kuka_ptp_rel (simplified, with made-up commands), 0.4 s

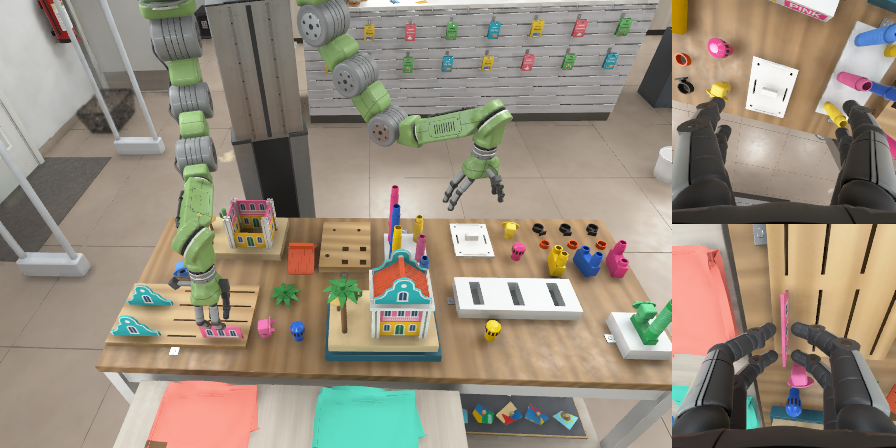R joints 0 20 30 43 147 103 -18, 629 -207 91, 13 -3 -99, -96 25 -13, 16, tips 18 -16 147, 18 16 146, -18 16 146, -18 -16 147. L joints 42 39 -8 87 109 161 157, 462 538 202, 0 0 -100, 0 -100 0, 126, tips 18 74 147, 18 -74 147, -18 -74 147, -18 74 147. Torso joints 838. Base. Camera 1311 1 986, -73 12 -68, 20 98 -4

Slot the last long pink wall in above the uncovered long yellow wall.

R: PTP_REL {A1 0.03, A2 0.26, A3 -0.42, A4 -0.18, A5 0.25, A6 -0.51, A7 0.21}
R: GRIP(16.3)
L: PTP_REL {A1 0.01, A2 -0.12, A3 0.07, A4 0.17, A5 -0.21, A6 0.26, A7 -0.23}
